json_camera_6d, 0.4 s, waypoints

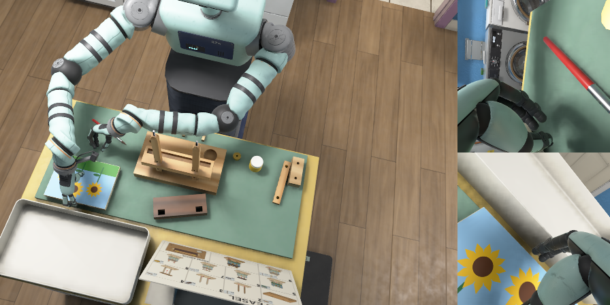R -478 115 1281, -4 21 98, -23 95 -21, 81, tips 13 -10 103, 20 88 105, 5 89 105. L -432 -19 1358, -32 76 57, 88 46 -11, 12, tips 12 -27 105, 20 -51 105, 5 -52 105. Base. Camera 1312, 9 -40 -91
{"right": {"position": [-0.478, 0.115, 1.281], "rotation": [0.973, 0.230, -0.007, -0.227, 0.951, -0.210], "gripper": 0.081, "thumb": [0.013, -0.010, 0.103], "index": [0.020, 0.088, 0.105], "middle": [0.005, 0.089, 0.105]}, "left": {"position": [-0.432, -0.019, 1.358], "rotation": [0.339, -0.467, 0.816, 0.884, 0.456, -0.106], "gripper": 0.012, "thumb": [0.012, -0.027, 0.105], "index": [0.020, -0.051, 0.105], "middle": [0.005, -0.052, 0.105]}, "base": [0.000, 0.000, 0.000]}

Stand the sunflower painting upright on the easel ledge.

{"right": {"position": [-0.477, 0.111, 1.298], "rotation": [0.973, 0.230, -0.008, -0.227, 0.955, -0.193], "gripper": 0.078, "thumb": [0.013, -0.006, 0.104], "index": [0.020, 0.085, 0.106], "middle": [0.005, 0.085, 0.105]}, "left": {"position": [-0.434, -0.012, 1.370], "rotation": [0.338, -0.467, 0.817, 0.884, 0.455, -0.106], "gripper": 0.012, "thumb": [0.013, -0.027, 0.104], "index": [0.020, -0.051, 0.105], "middle": [0.005, -0.052, 0.105]}, "base": [0.000, 0.000, 0.000]}
